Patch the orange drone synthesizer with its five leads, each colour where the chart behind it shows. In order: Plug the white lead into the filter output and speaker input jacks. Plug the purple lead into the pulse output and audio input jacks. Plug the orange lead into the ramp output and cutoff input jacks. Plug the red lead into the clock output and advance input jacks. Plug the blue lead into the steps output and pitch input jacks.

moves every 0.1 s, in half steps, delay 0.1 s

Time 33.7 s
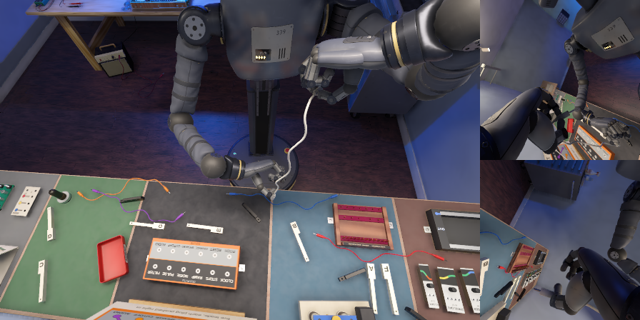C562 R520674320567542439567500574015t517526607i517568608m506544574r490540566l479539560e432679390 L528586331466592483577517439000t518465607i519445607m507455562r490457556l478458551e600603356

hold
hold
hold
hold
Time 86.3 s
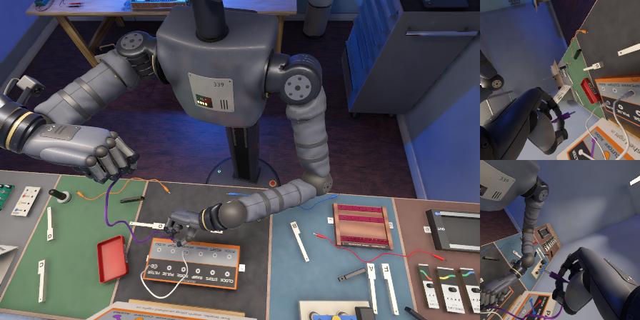C562 R440596296524591465597481516000t517535607i519555608m507545562r490543556l478541551e367613336 L437680283438545436569494428000t518465606i519445608m507455563r490459557l479459551e550681328

R438584478488504492500 L488512502512504467500r500499499
R442584480487504493500e462568561 L490510503512506470500
R445586480485504494500 L488510502512504470500
R445586480483506495500 L487512503512502467500
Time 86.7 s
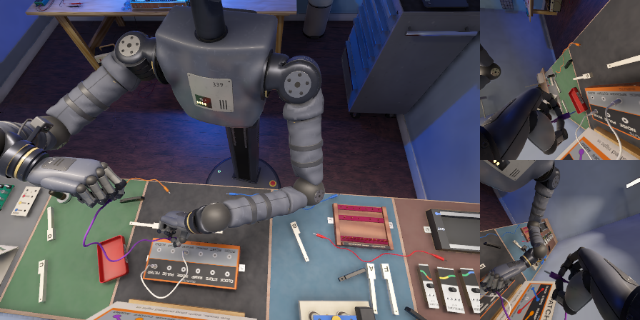C562 R427614291528585456596477516000t517535607i519555608m507545562r490543556l478541551e359630348 L434684284448564443565485425000t518465606i520445608m507455563r490458556l478459551e542677319

R444588481485506497500 L483514504511502466500
R445590483483506498500 L478518505508498468500
R448590483482506500500 L475524507504494471500
R452590485481506502500 L473526511497486484500
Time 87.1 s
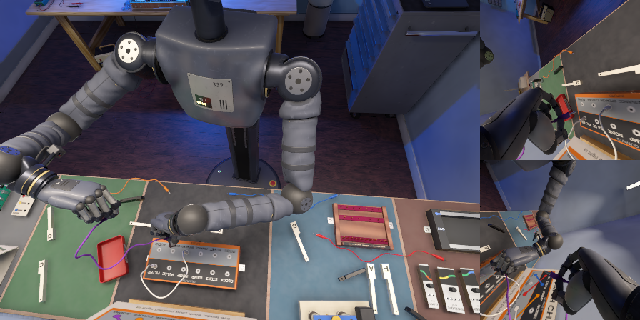C562 R415634286528578444596476514000t517535607i519555608m507545562r490543556l478541551e354643363 L431688285466578447560475424000t518465606i520445608m507455563r490458556l478459551e531671311

R455592485480508504500 L473526514490478500500
R459596487478508505500e497538567 L477522516484476513500
R461596490478508508500t501507497 L483516514485478520500
R465598492478506510500 L486512511485478523500
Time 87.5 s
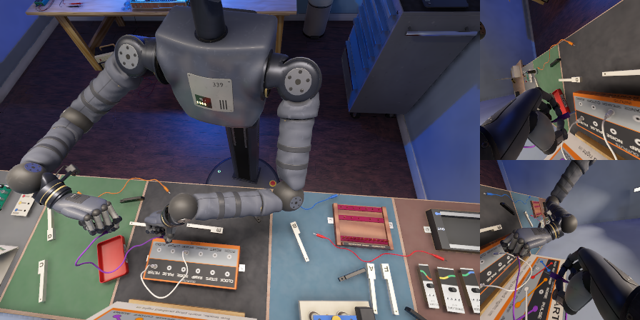C562 R405654282522570432597481512000t517535607i519555608m507545562r490543556l478541551e353653377 L426693287474573437571471436000t518465606i520445608m507455563r490458556l478459551e525674314

R469600494478506510500t502508496i502492495 L486512509486480524500
R473602496478506510500 L486512509486480524500
R476604496480506511500t501506497i501494496 L488514507487480526500
R477604498480506511500t501507497i501493496 L489516509487480526500
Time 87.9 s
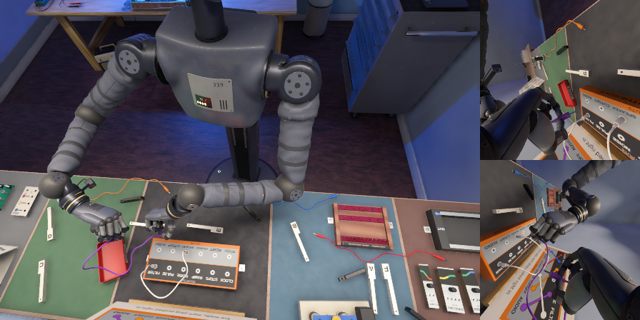C562 R398675281514559420599490511000t518535606i520555608m507545562r490543556l478541551e356661389 L423695288473562426585479451000t518465606i520445608m507455563r490458556l478459551e528681323

R477604498482504512500 L492518506487482526500
R483594498485504510500t501509496i502492495 L492518506488484523500
R487580497488504507500i501491495 L494520505490486519500
R492558499491502505500 L497520503494490512500
